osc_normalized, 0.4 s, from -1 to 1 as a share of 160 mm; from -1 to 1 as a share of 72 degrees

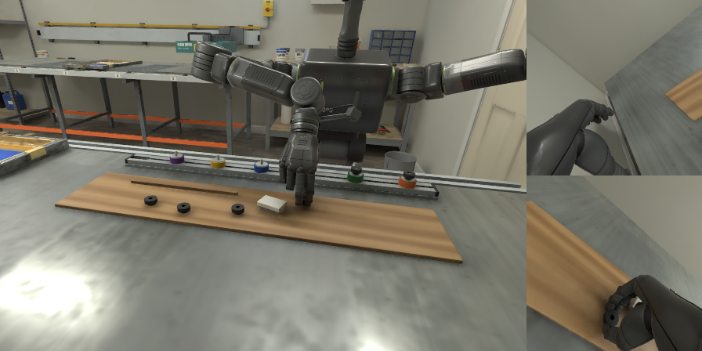R 600 -74 16, 0 0 -100, 100 0 0, 18, tips 15 27 124, 24 59 126, 6 62 125, -10 40 62, -21 39 56. L 504 383 333, 0 0 -100, -100 0 0, 96, tips 15 12 123, 21 -106 124, 4 -106 125, -13 -107 122, -28 -104 102. Base. Camera 1186 -51 337, -89 -17 -42, -20 98 2

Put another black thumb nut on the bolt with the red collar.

[-0.008, -0.004, 0.248, 0.000, 0.000, 0.003, 0.92, -0.006, 0.002, 0.004, 0.000, 0.000, 0.000, 0.000, 0.000, 0.000, 0.001, 0.002, -0.018, -0.003, 0.001, -0.015, 0.000, 0.000, 0.000, 0.000, 0.000, 0.000, -1.00, 0.000, 0.000, 0.000, 0.000, 0.000, 0.000, 0.000, 0.000, 0.000, 0.000, 0.000, 0.000, 0.000, 0.000, 0.000, 0.000, 0.000, 0.000]
